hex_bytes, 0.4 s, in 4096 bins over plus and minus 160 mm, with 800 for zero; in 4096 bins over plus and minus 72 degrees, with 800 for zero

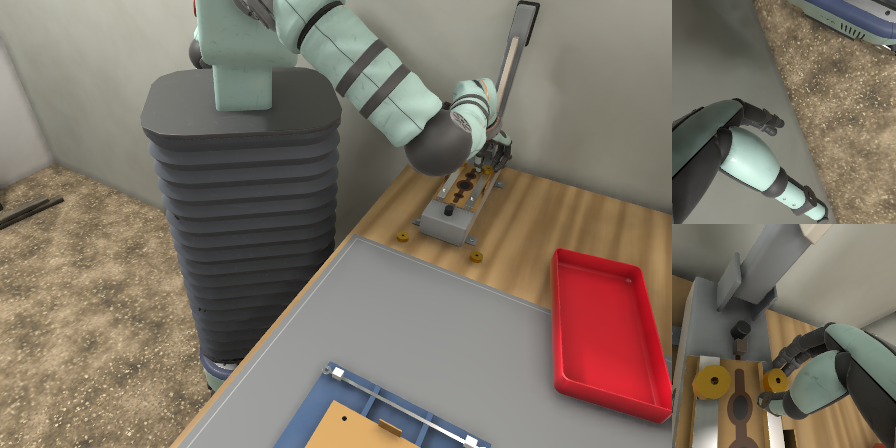R 358 527 846, -2 100 1, 94 1 35, 28, tips 14 19 104, 20 59 105, 6 60 106. L -321 866 1252, -72 67 18, -69 -71 -13, 81, tips 13 10 103, 18 -89 104, 3 -89 105. Base. Camera 1366, 2 64 77, 100 -3 0

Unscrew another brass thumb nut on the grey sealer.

8018037FD7F77FCC50A908008008008008008008008008007FC7FE804800800800000800800800800800800800800800800800800
